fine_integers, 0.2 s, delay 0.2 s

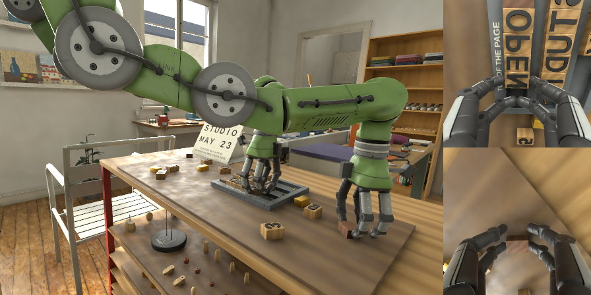R 563 -415 31, 0 0 -100, -61 -80 0, 31, tips 18 -23 147, 18 24 146, -18 26 147, -18 -26 147. L 520 -174 41, 0 0 -100, 99 10 0, 37, tips 19 26 147, 18 -27 147, -18 -7 141, -18 8 141. Base. Camera 42 -614 285, 60 78 -20, 80 -60 3
56319,-41466,3055,-29748,10024,42,3116,1801,-2305,14670,1842,2410,14636,-1842,2623,14717,-1842,-2624,14728,51981,-17422,4089,-21043,-23273,-11,3651,1878,2570,14704,1842,-2681,14675,-1842,-745,14111,-1842,774,14079,0,0,0

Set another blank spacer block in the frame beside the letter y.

56304,-41450,3003,-29753,10025,44,1050,1801,-1311,14254,1842,995,14168,-1842,884,14100,-1842,-880,14113,52001,-17374,4672,-21037,-23263,-8,4471,1875,3047,14695,1842,-3192,14664,-1842,-1714,14311,-1842,1743,14279,5,-6,-1
